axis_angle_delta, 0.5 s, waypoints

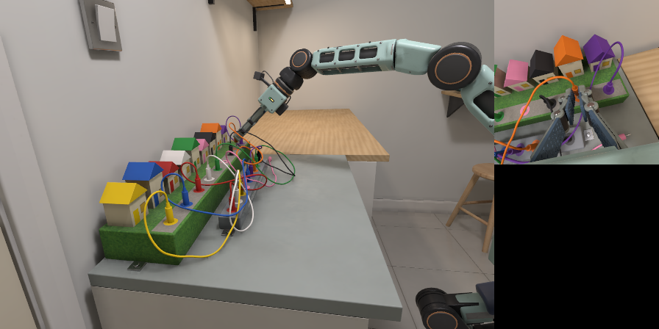R 777 -224 110, 71 0 -71, 0 -100 0, 10. Base. Camera 559 659 303, 21 -93 -31, -98 -21 -5

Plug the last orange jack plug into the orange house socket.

position: 0.0 0.0 -1.3; gripper: 0.0
base: 0.0 0.0 0.0
